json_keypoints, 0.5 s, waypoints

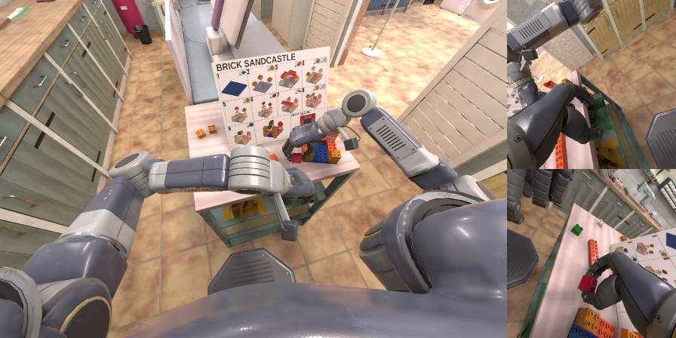R 427 -221 911, 0 0 -100, 21 98 0, 27, tips 15 25 124, 24 67 125, 6 67 126, -9 40 58, -21 40 52. L 254 -146 950, 0 0 -100, -20 98 0, 48, tips 15 -15 124, 24 -79 125, 7 -78 125, -10 -40 66, -21 -40 59. Base. Camera 102 -13 1390, 53 -9 -84, -17 -99 0
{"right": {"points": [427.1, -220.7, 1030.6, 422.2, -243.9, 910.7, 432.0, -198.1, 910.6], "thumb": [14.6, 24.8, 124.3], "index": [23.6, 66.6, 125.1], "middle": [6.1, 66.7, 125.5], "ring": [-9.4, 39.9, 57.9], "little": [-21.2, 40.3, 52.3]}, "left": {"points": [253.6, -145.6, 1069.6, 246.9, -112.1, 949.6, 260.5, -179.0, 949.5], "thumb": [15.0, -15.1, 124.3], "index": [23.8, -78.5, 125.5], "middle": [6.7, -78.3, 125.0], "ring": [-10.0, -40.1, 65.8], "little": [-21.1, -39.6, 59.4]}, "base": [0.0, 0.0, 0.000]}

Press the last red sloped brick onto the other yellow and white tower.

{"right": {"points": [450.4, -238.0, 1056.9, 441.5, -251.2, 936.9, 459.3, -224.9, 936.9], "thumb": [15.6, 39.8, 120.3], "index": [22.8, 59.4, 123.3], "middle": [5.5, 59.4, 123.2], "ring": [-10.4, 40.9, 57.1], "little": [-21.5, 42.0, 50.8]}, "left": {"points": [293.2, -137.3, 1112.2, 274.8, -108.5, 992.2, 311.2, -166.0, 992.1], "thumb": [15.1, -15.0, 124.3], "index": [23.8, -78.7, 125.5], "middle": [6.7, -78.4, 125.0], "ring": [-10.0, -40.1, 65.9], "little": [-21.6, -39.6, 58.7]}}
